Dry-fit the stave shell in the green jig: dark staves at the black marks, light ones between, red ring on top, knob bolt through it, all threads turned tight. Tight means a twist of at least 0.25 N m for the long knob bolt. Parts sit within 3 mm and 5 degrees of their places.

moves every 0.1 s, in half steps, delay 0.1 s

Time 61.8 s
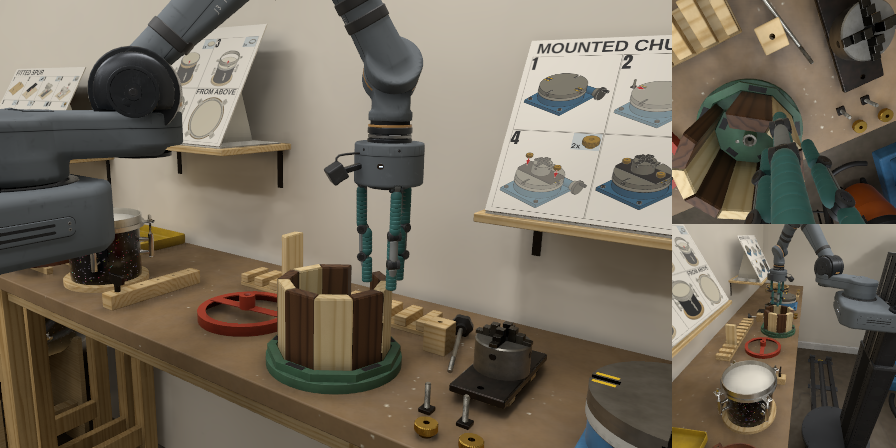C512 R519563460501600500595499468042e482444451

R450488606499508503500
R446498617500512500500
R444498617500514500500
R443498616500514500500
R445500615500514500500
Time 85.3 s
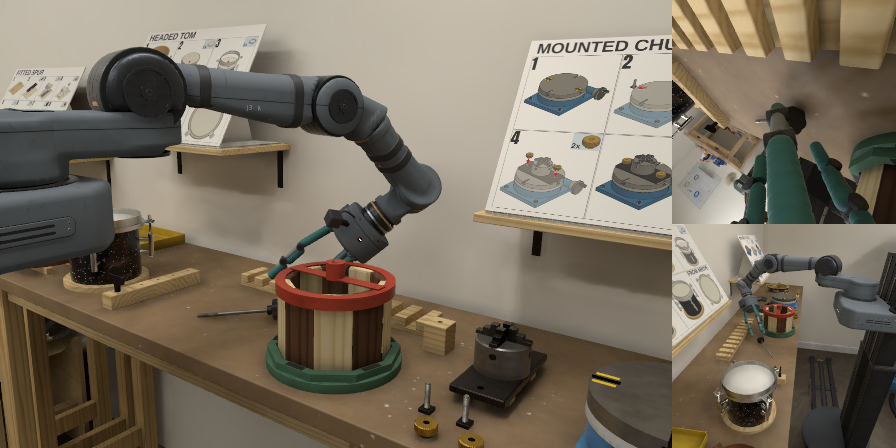C512 R480587507424565502565576498064e497504480

R503502501
hold
R502500499
hold
hold
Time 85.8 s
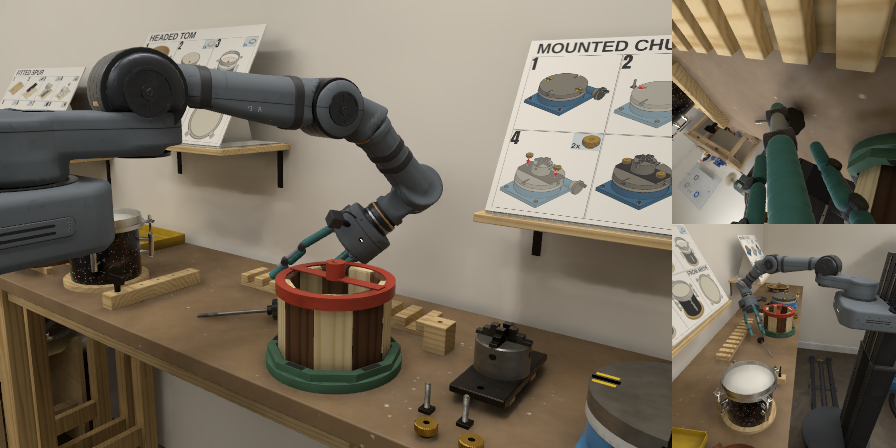C512 R480587508424565502565576498064e497505480

R483514500
R468528499
R463532499
R470526499499502498472
R481516501
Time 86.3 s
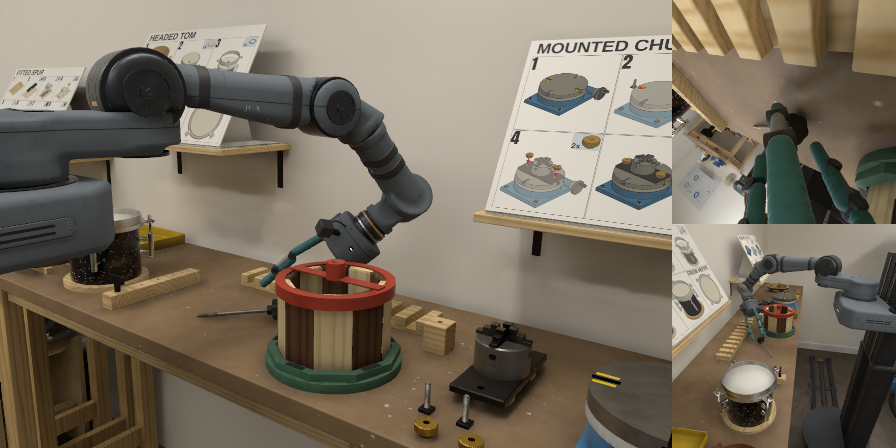C512 R475592507424565502565576498064e496504482

R492508501502500499500
hold
hold
hold
hold
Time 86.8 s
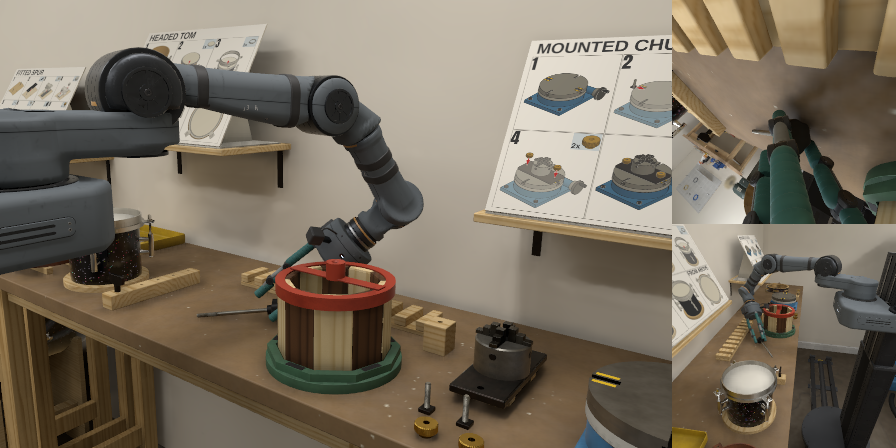C512 R472595507424565503565576498046e495504483

hold
hold
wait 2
R498498501
hold
hold
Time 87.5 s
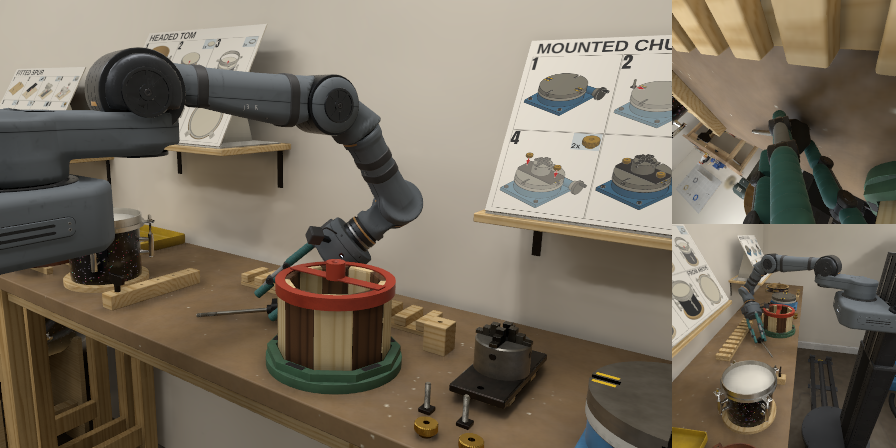C512 R472595508424565503565576498045e495503483

hold
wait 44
R499474498495502498500
R501448497489504493500
R501430497480506486500
R502422493471510481500
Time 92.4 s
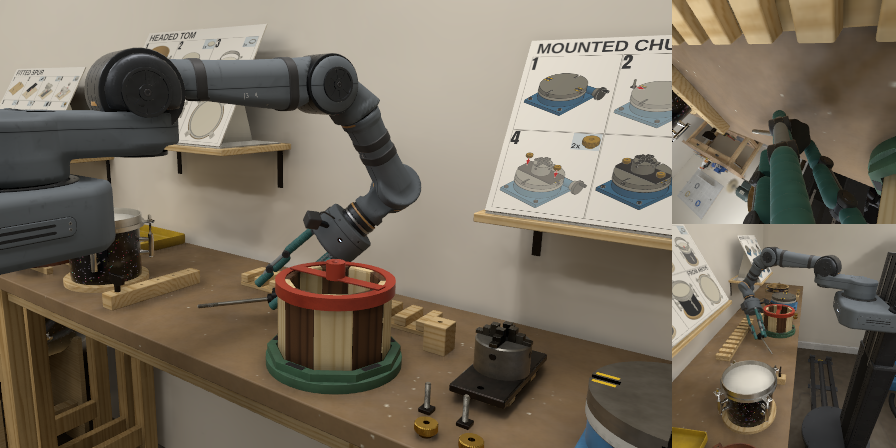C512 R472587507427568501568573492045e495496484

R508414488464516473500
R513408482458522467500
R515404477453524460500
R517402477453528456500
R519404476454530453500
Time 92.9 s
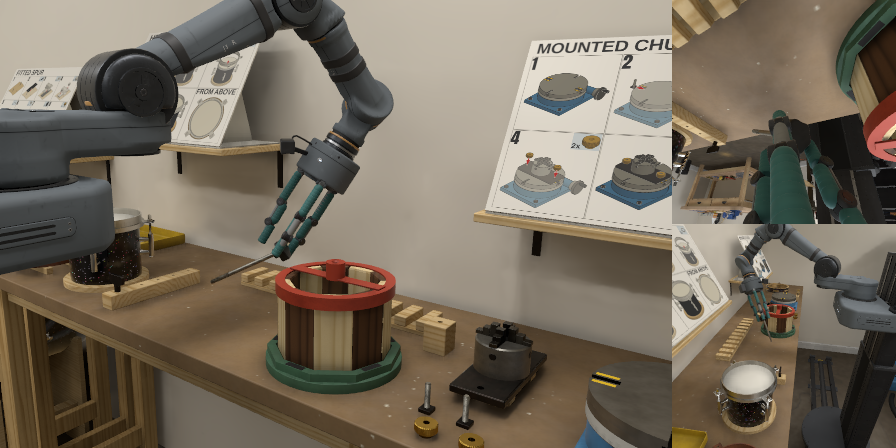C512 R475563503451586485581539456045e481463486

R521406475456532452500
R522408473460532451500
R526410467463532448500
R531412456466534444500
R536416448470534443500
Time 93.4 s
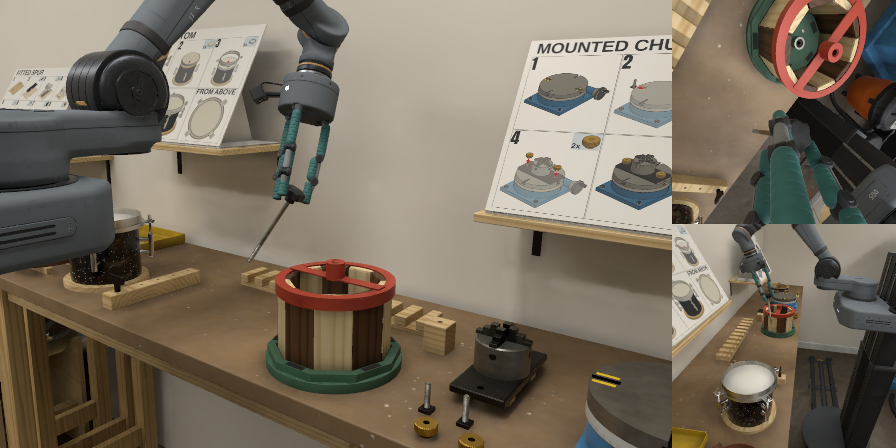C512 R482537495487592464567481428045e459444484

R545428438475530445500e450474487
R551440431479526450500e462480484
R553458426483520460500
R553472424489516470500
R544488436494508483500
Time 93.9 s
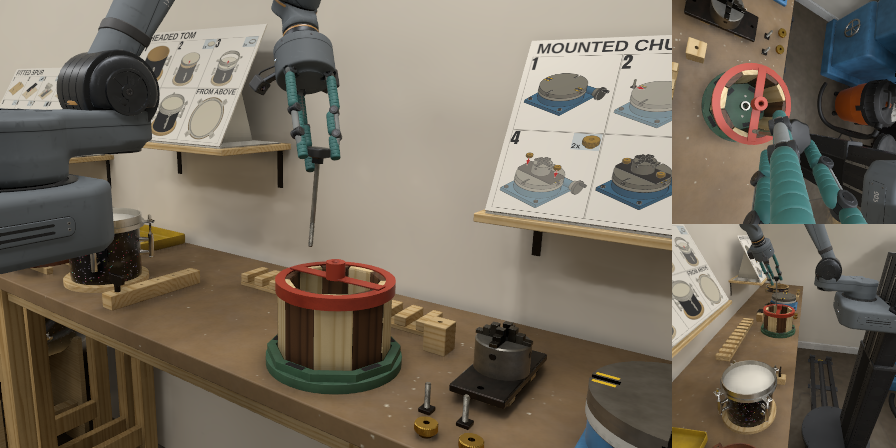C512 R494522477515584448531446422045e446436478

R531496452
R517500477
R506500493
hold
hold
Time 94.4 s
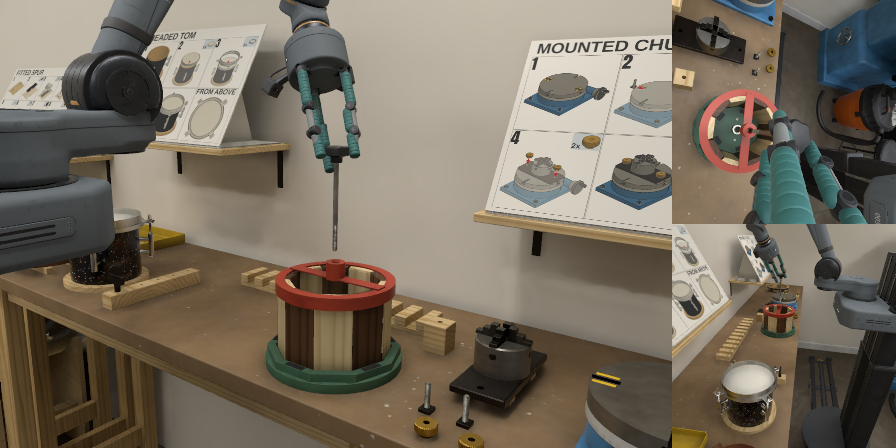C512 R500521469518582446526443422045e448434473

hold
hold
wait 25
R497506503
R496512506501500497500
R496514506
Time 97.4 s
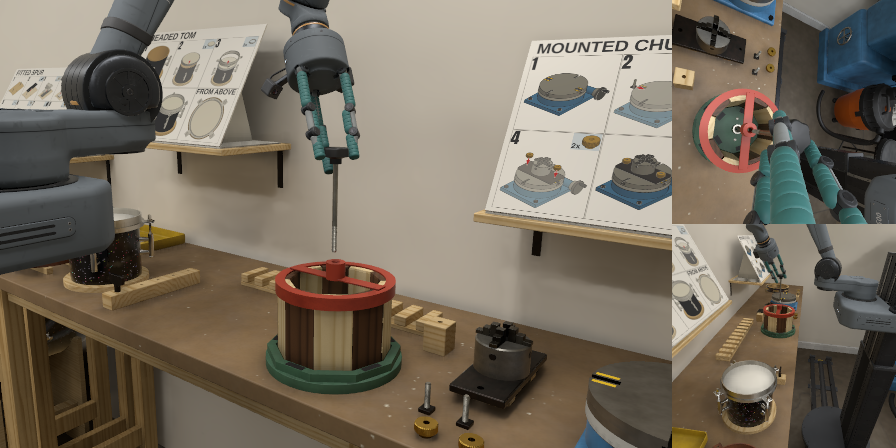C512 R499522469518582446526443422045e448434473

R499512503
R502510499
R503510497
R501510497
R501510497
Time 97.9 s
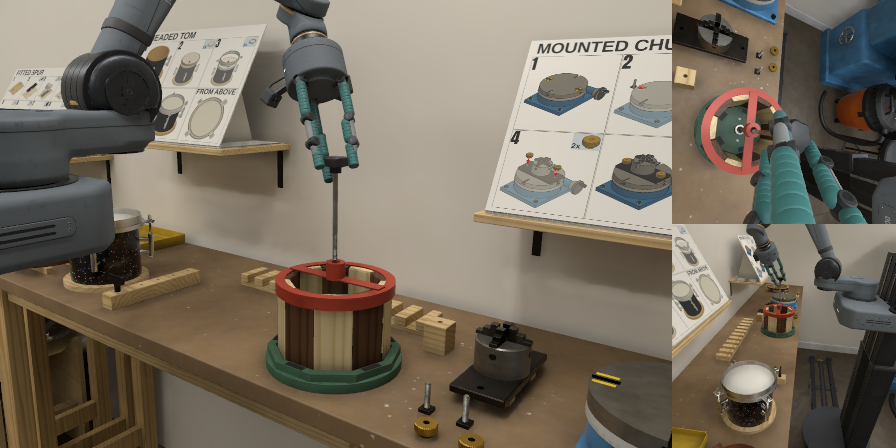C512 R499525469519582446526443422045e448435474

R500510500
R500510500
R500508500
hold
hold
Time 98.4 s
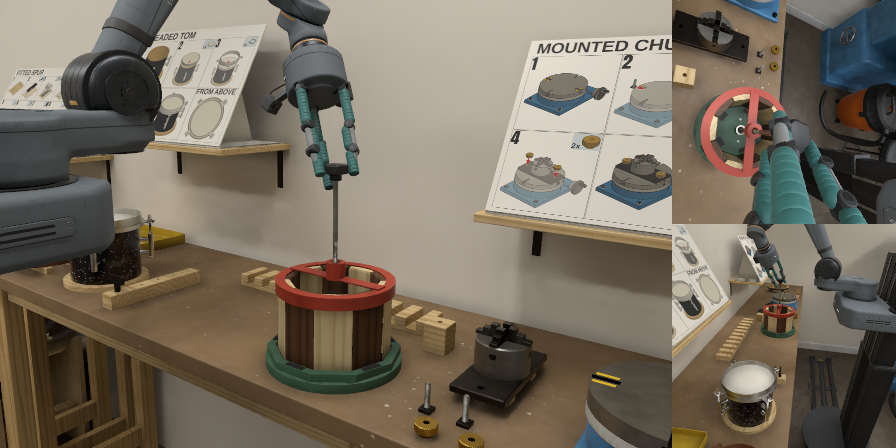C512 R500527469519582446526443422045e449436475

hold
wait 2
R498522501
R498548501
R501564502
R501568502
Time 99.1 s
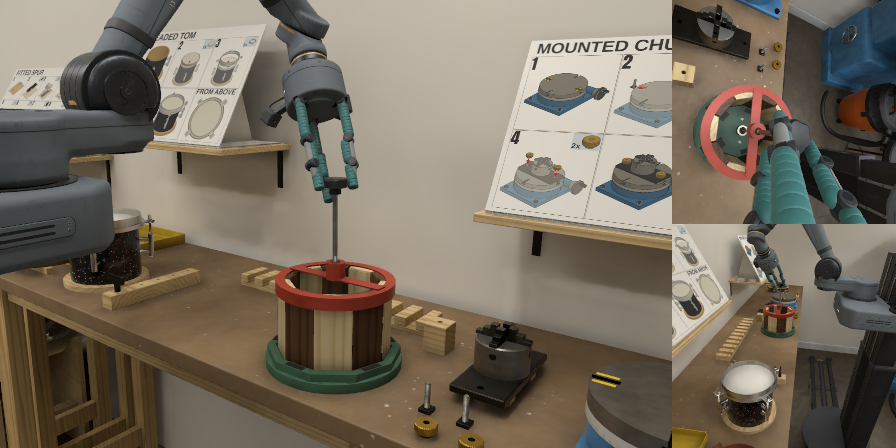C512 R499534469519582446525443422045e451437477

R500568500
R497564499
R498550501
R498536501
R498528501
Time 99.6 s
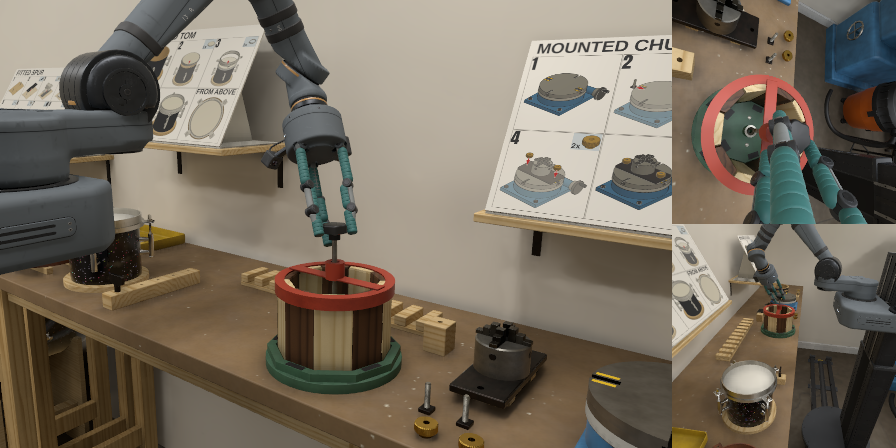C512 R499551469519582446526442422045e458444484

R498522501
R498520501
R501518502500500500519
R500512500
hold
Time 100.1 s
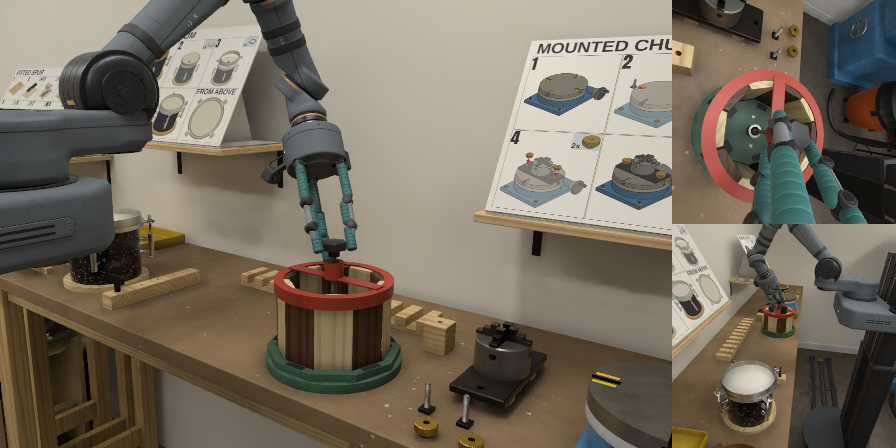C512 R499557469519582446525443422048e461448487

hold
hold
hold
hold
hold
R499478503
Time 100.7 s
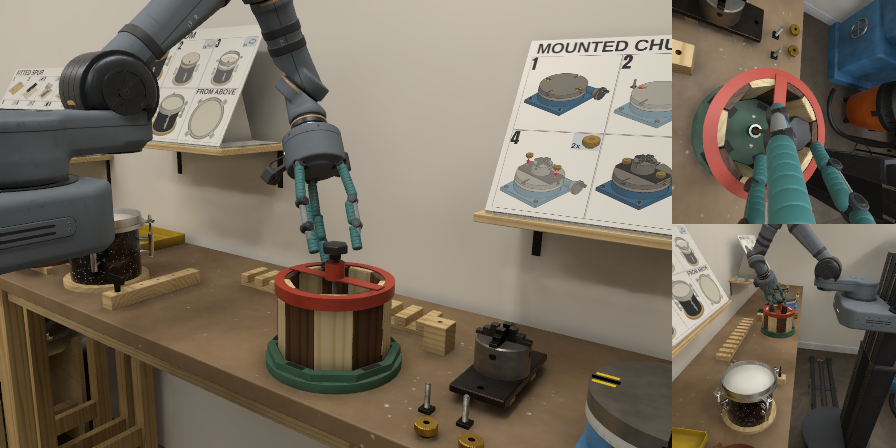C512 R499557469519582446526443422064e461448487

R499456503501496504500
R499456503503476518500
R500468500502454533500
R501478502502432546500
R501484502505418552500
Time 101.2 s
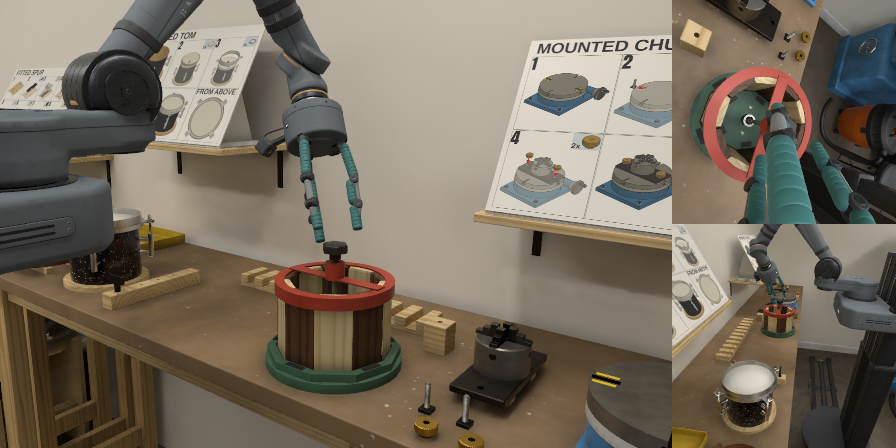C512 R499548470517586452554451431064e457442480

R500488500508410550500
R501488497510408548488
R502490495510408543500
R504492494510406539500
R503496492513404534500
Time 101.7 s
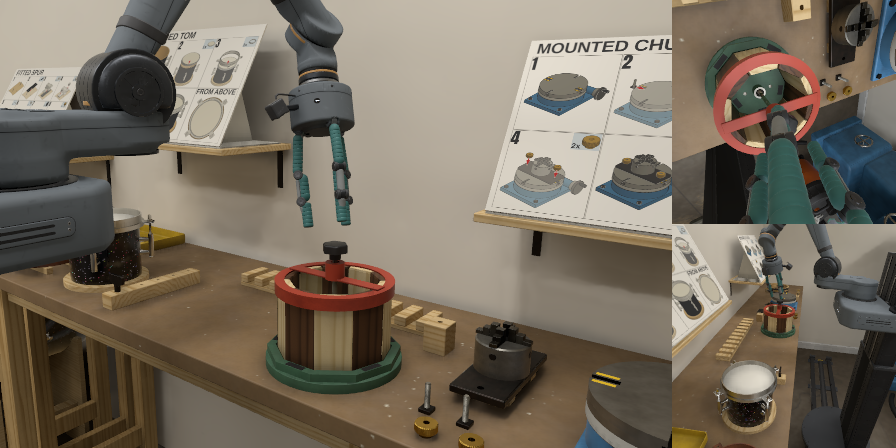C512 R499545469511595471599489502054e457435467

R503498490516402530500
R505500490517402528500
R507502489517402523500
R506506487520402518500
R506506487520410514500
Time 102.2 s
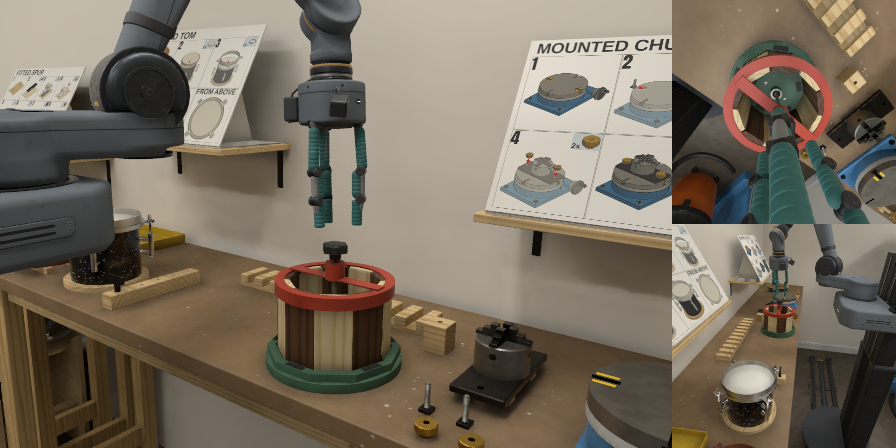C512 R501544467503600492558504581052e460432452

R503504492514446508500
R501502497505482502500
hold
hold
R497524499498514501500
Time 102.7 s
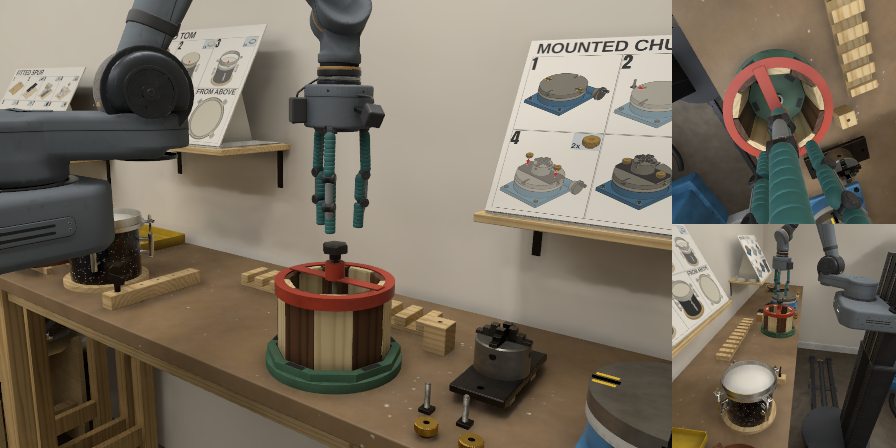C512 R501545466500600500528500596052e463432445

R497546497498526501500
R498550501500518500500
R501542502500506500476
R499524498
hold
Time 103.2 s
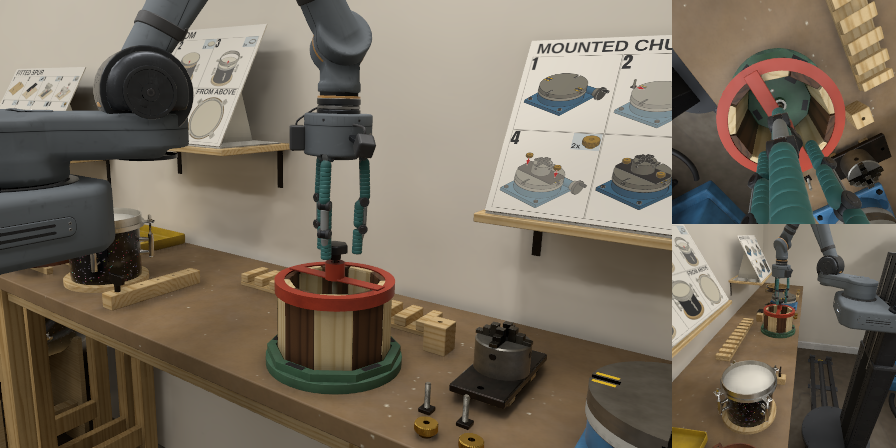C512 R501556465499600499539501592051e469435449

hold
hold
hold
hold
hold
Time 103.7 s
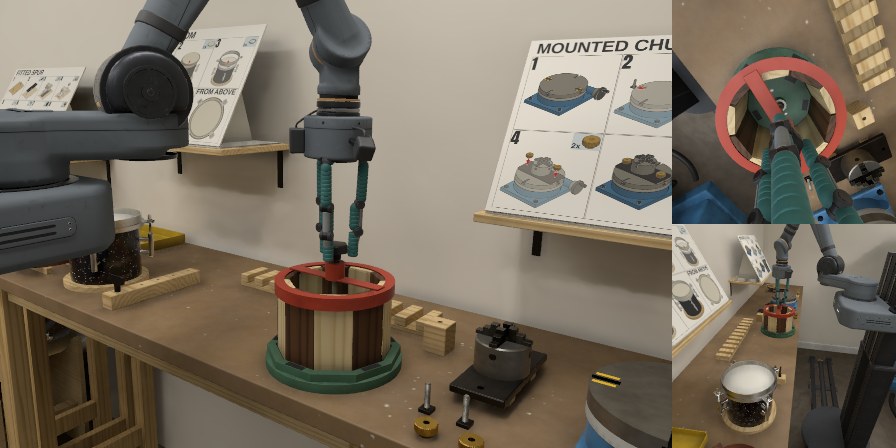C512 R501556465500600500539500592038e470435449

R498500501500508500500
R498500501500548500500
R498500501500590500500
R498500501500610500500
R498500501499614498500
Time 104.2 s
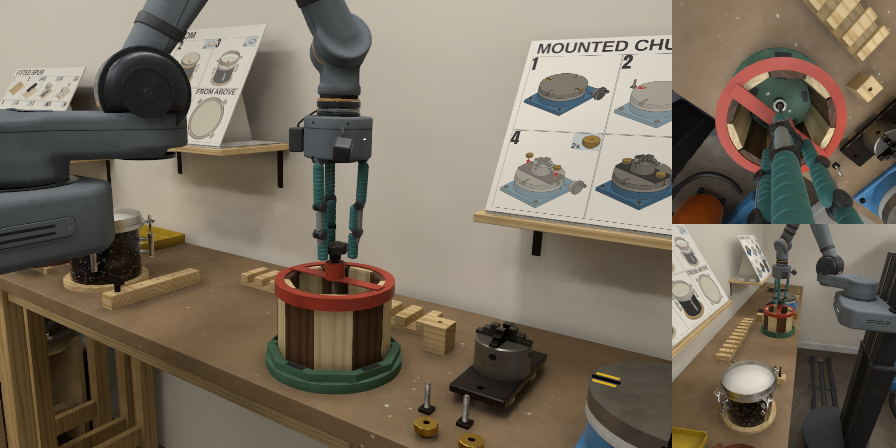C512 R501556465500600500576500565038e469435450

R499500503497612499500
R499500503498612501500
R499500503500614500500
R499500503500614500500
R499500503500614500500
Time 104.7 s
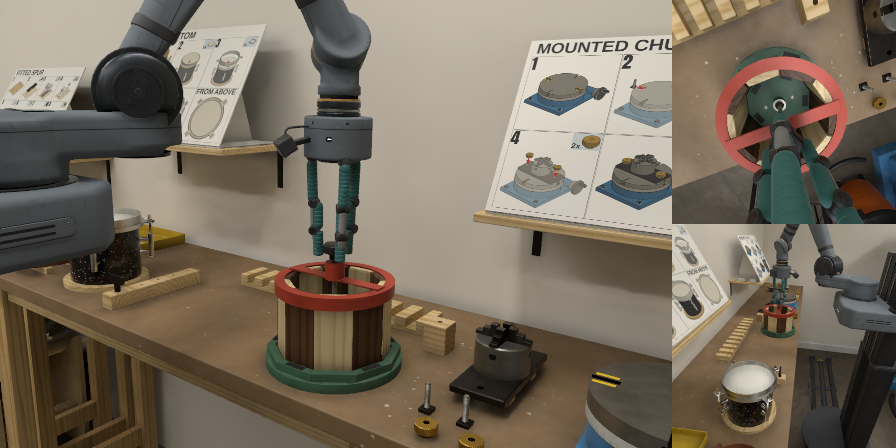C512 R501556465500600500593500464038e468436453

R499500503498614501500
R499500503498612501500
R499500503497614499500
R499500503497614499500
R499500503500612500500
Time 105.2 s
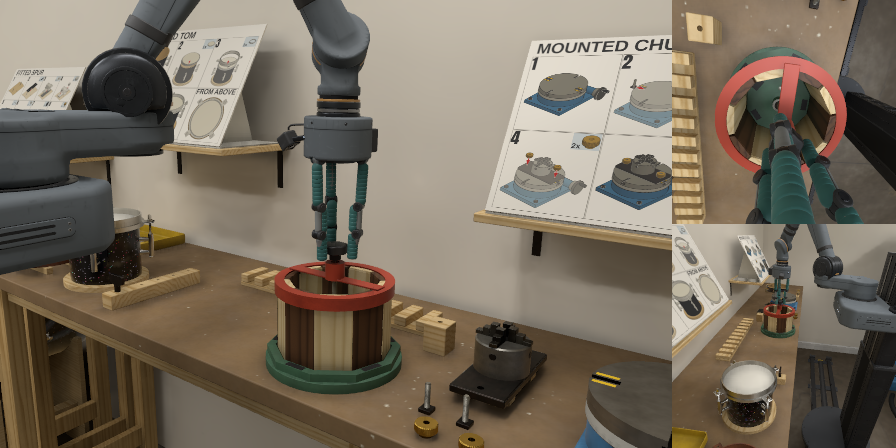C512 R501556465500600500513500401038e466436455

R499500503500614500500
R499500503498614501500
R499500503498614501500
R499500503498614501500
R499500503498614501500
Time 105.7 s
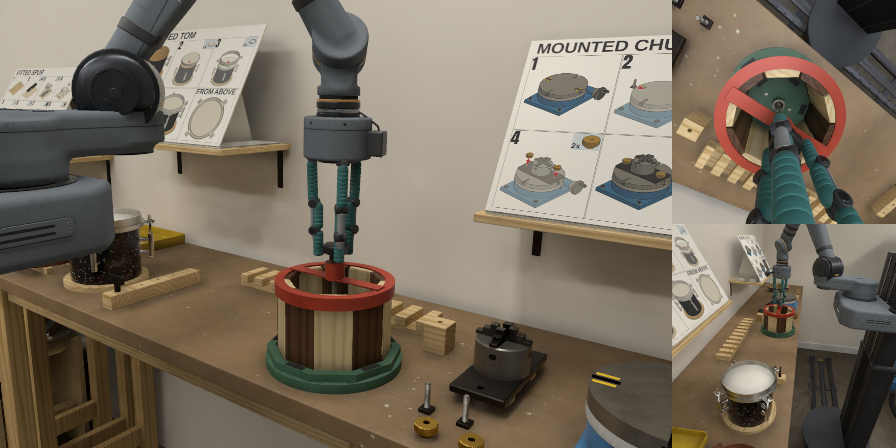C512 R501556465500600501419500441038e464437457

R499500503498614501500
R499500503498612501500
R499500503498612501500
R499502503498614501500
R499502503498614501500
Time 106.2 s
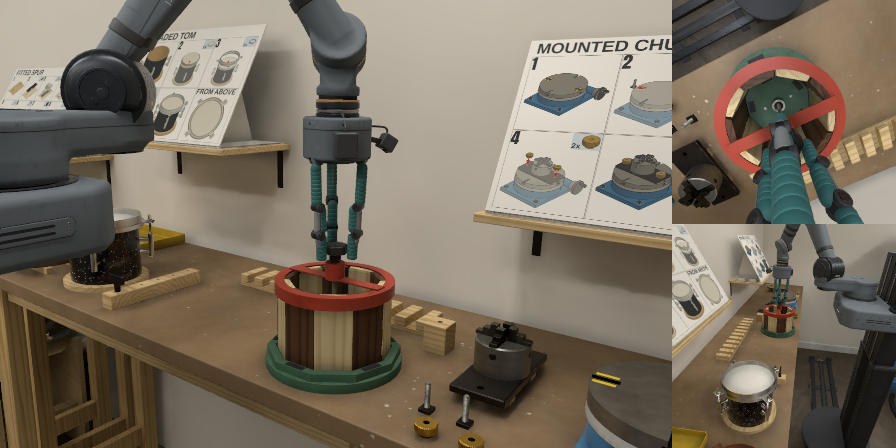C512 R501556465500600501410500543038e462439458

R499502503498614501500
R499502503498606501510
R499502503498564501509
R499500503499522503500
hold
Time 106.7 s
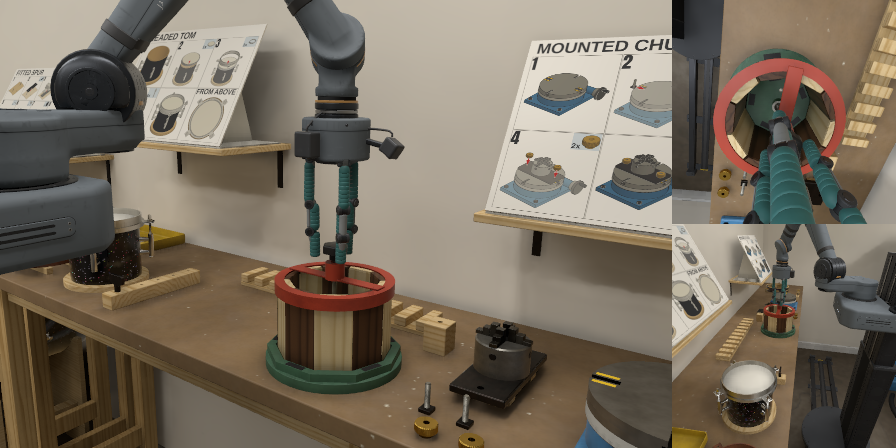C512 R501557466500600500470500595047e461440460

R501500497500492500500
R500500500500450500500
R498500501500406500500
R500500500500386500500
R502500499502382499500
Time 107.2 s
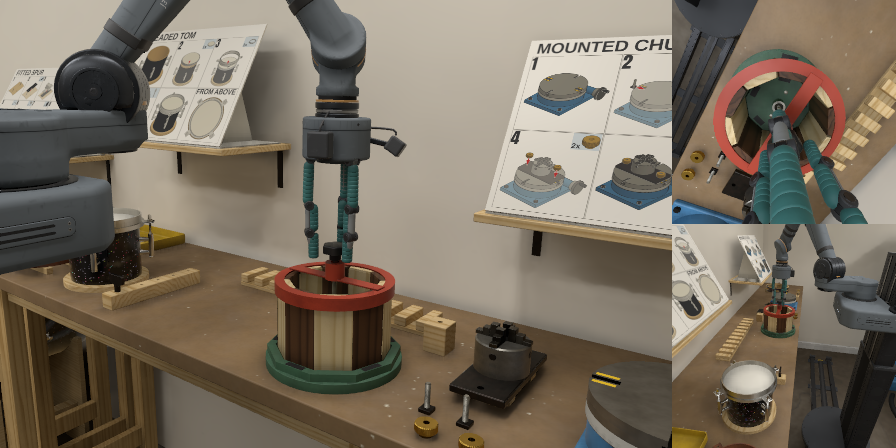C512 R501556465500600500430500571047e461440460

R500500500502382499500
R500500500500384500500
R500500500501384502500
R500500500501382502500
R500500500503382501500
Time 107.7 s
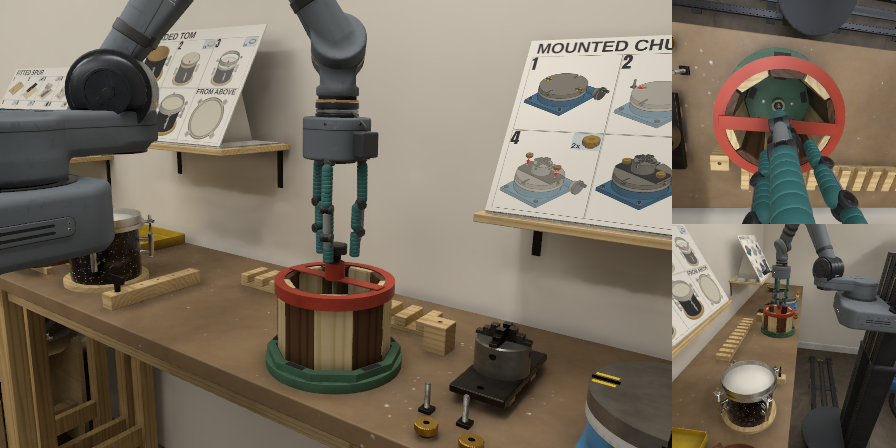C512 R501556465500600500405500468047e463438458

R500500500502384499500
R500500500502384499500
R500500500501382502500
R500500500501382502500
R502500499503382501500
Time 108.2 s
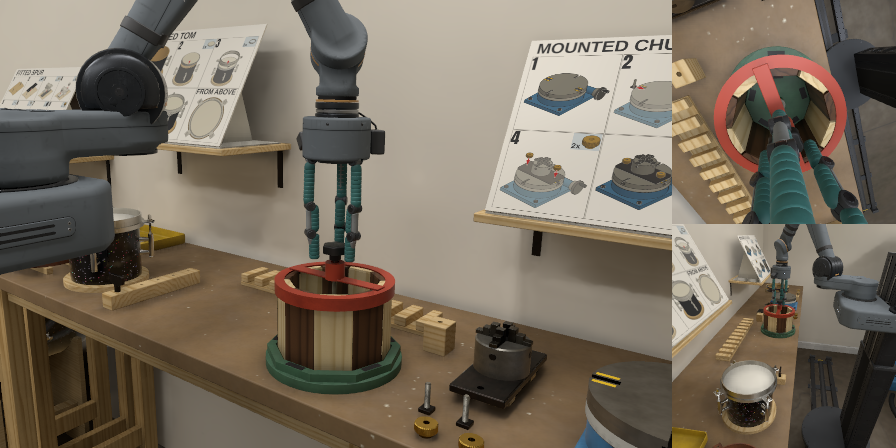C512 R501556465500600500488500401047e465437456

R500500500503384501500
R499500498500384500500
R500500500500384500500
R500500500501384502500
R500500500501382502500
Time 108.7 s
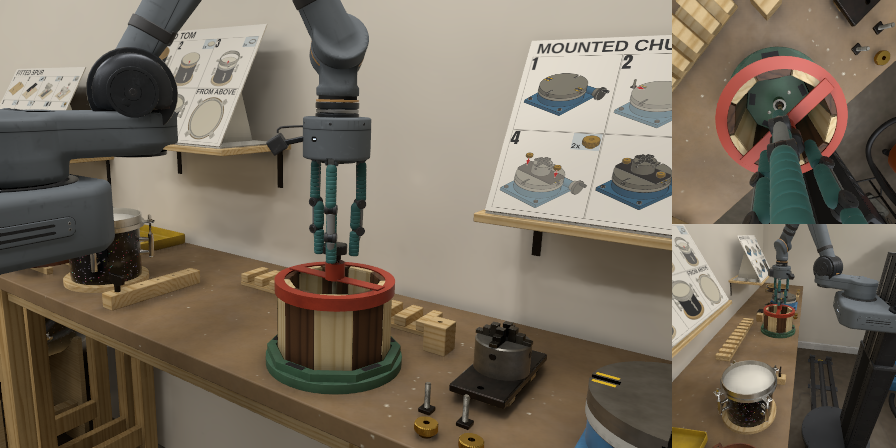C512 R501556466500600500584500445047e467436454

R500500500503382501500
R500500500503384501500
R500500500500382500500
R500500500500382500500
R500500500501390502500
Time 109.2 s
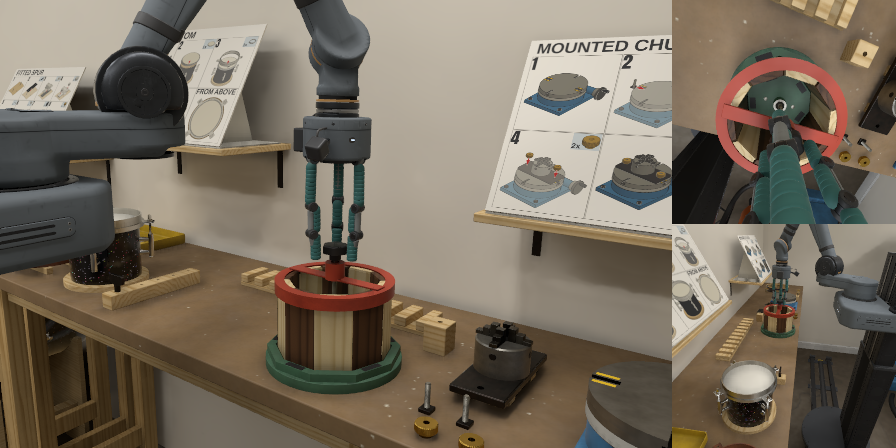C512 R501556465500600499585500552047e469435451

R499500498501434502500
R500500500502478499500
hold
R500500500
R502500499500500500481
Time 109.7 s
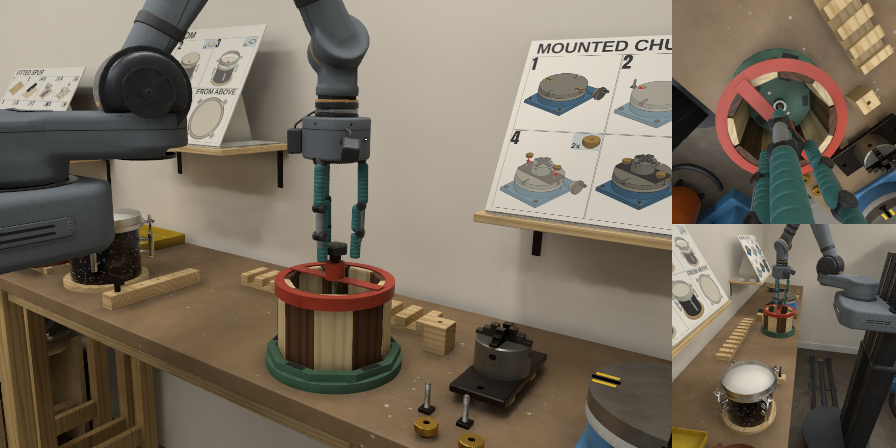C512 R501556466500600500557500582047e469435450

hold
hold
hold
hold
hold
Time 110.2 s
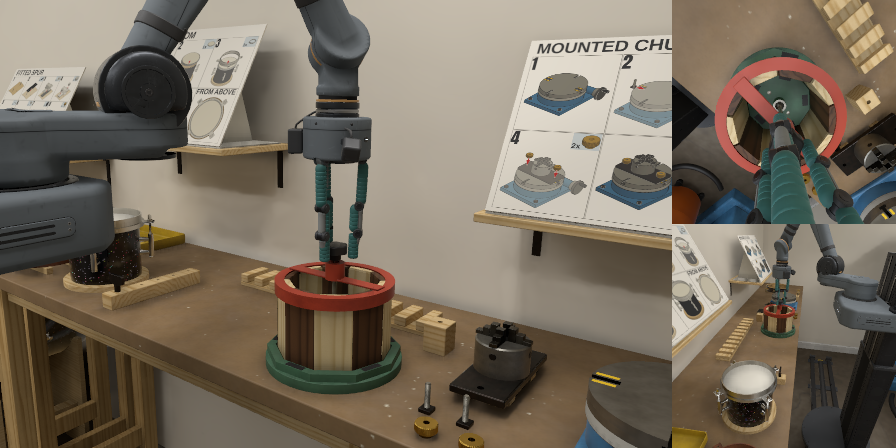C512 R501556465500600500557500582038e470435450

R498500501500508500500
R498500501500550500500
R499500503500594500500
R499500503498614501500
R498500501498618501500
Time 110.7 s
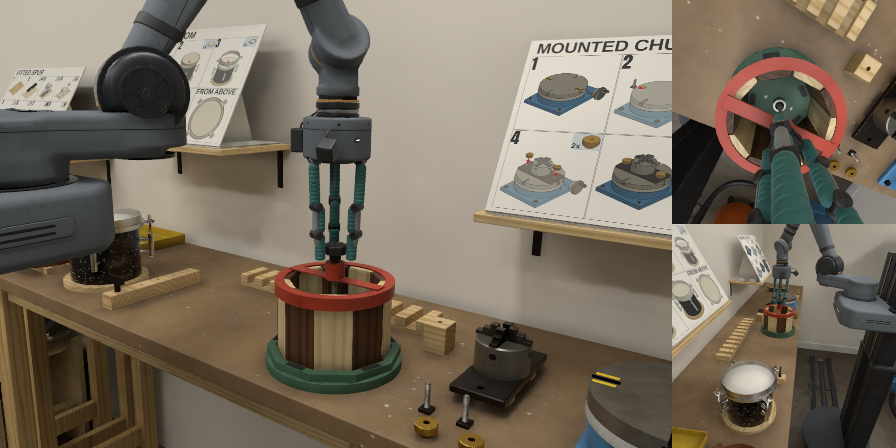C512 R501556465500600500589500546038e469435450

R498500501500618500500
R498500501500618500500
R499500503500616500500
R499500503500616500500
R499500503500618500500
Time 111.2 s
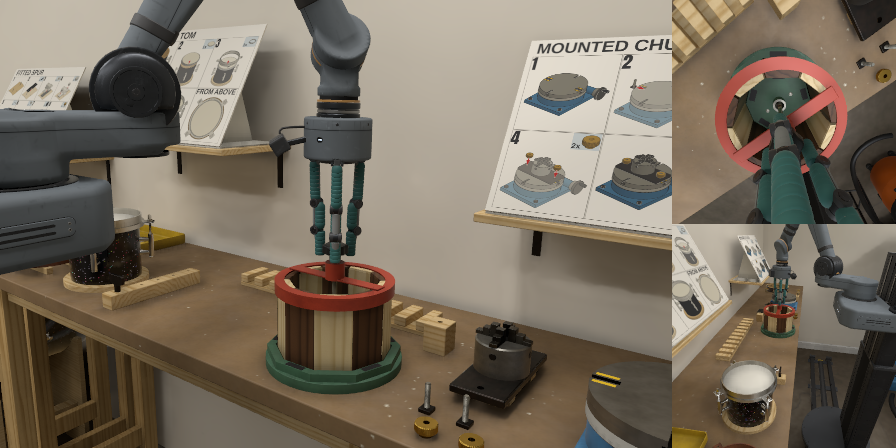C512 R501557465500600500580500440038e468436453

R499500503500618500500
R499500503500618500500
R499500503498618501500
R499500503498618501500
R499500503498616501500
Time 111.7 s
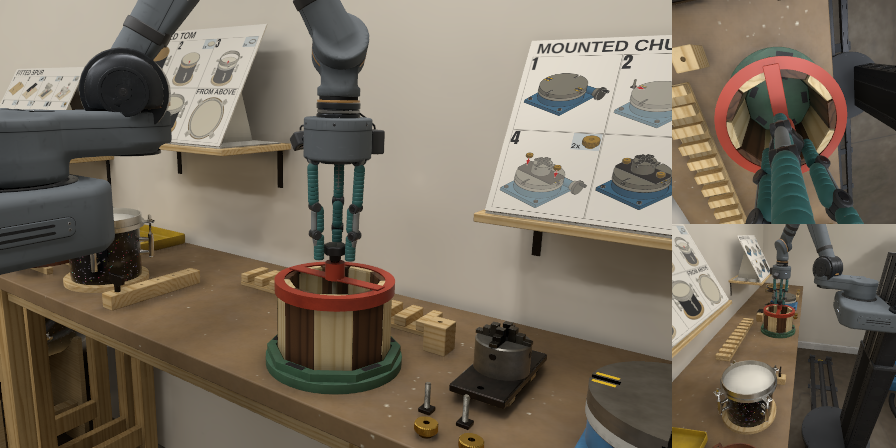C512 R501557465500600500481500402038e466437455

R499500503498616501500
R499500503498618501500
R499500503498618501500
R499500503498618501500
R499500503498616501500
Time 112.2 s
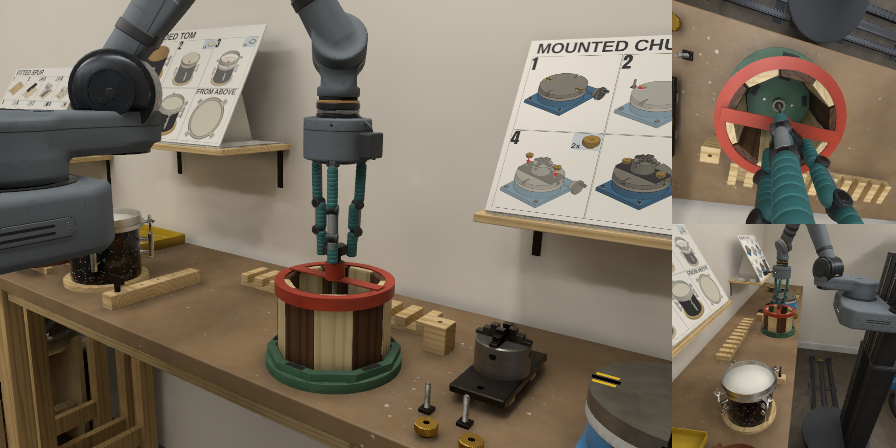C512 R501557465500600501403500474038e464438457

R499500503498618501500
R499502503498618501500
R499502503498618501500
R499502503498616501500
R499502503498610501510
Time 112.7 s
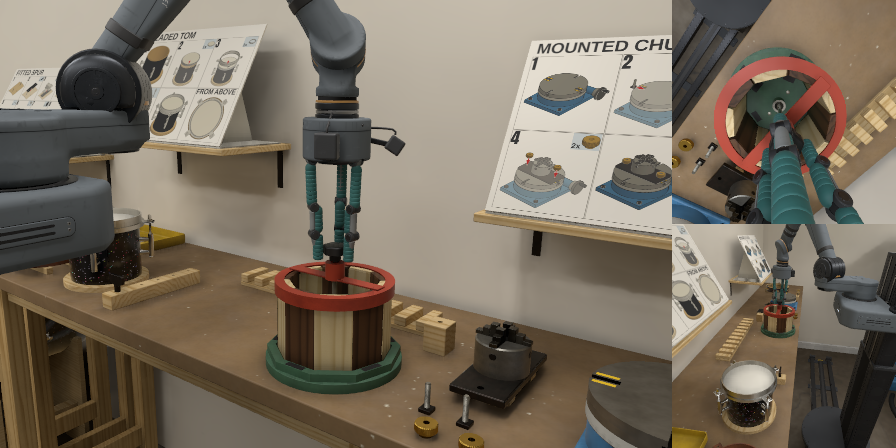C512 R501557465501600501435500576038e462439459

R499502503498568501509
hold
R502500499498502501500
R501498497500492500500
R500500500501450502500
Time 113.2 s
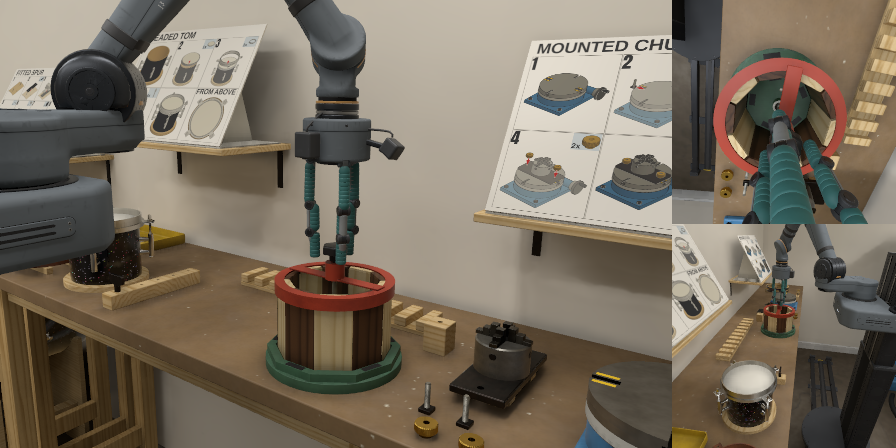C512 R501557465500600499470501596047e461440460

R500500500501406502500
R500500500500386500500
R500500500502382499500
R498500501502382499500
R500500500502384499500
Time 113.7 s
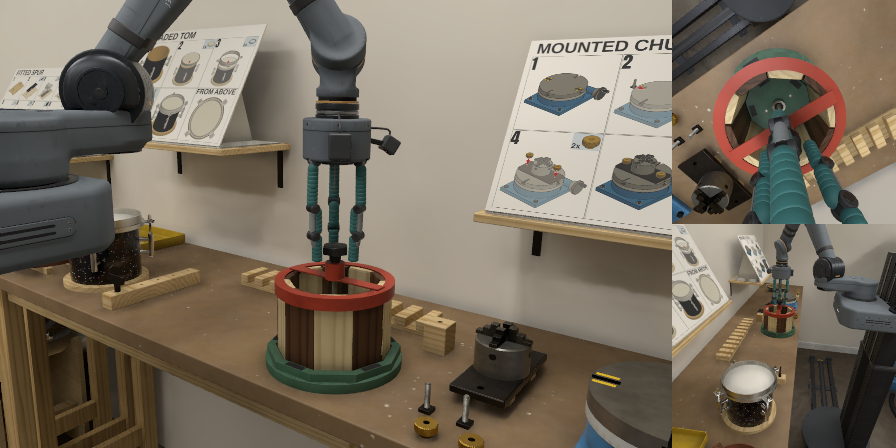C512 R501557465500600500406500534047e462439459

R502500499501382502500
R502500499501382502500
R500500500502384499500
R500500500502384499500
R497500499501382502500
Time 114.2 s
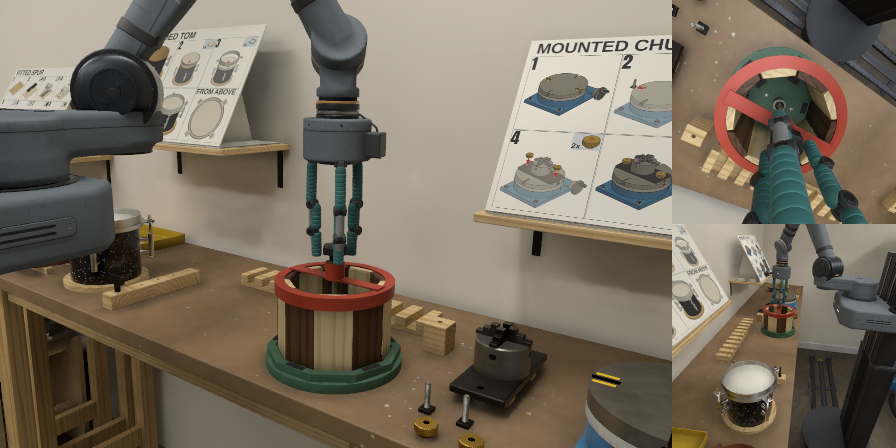C512 R501557465501600500428501430047e464438457

R500500500501382502500
R500500500503384501500
R500500500502384499500
R500500500500382500500
R500500500501382502500
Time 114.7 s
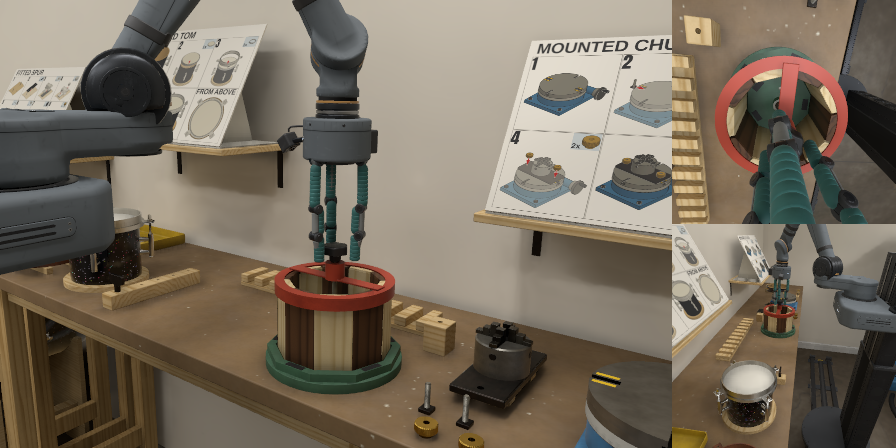C512 R501557465500600500532500405047e466436455

R500500500501384502500
R499500498503384501500
R500500500503382501500
R502500499500382500500
R502500499500382500500
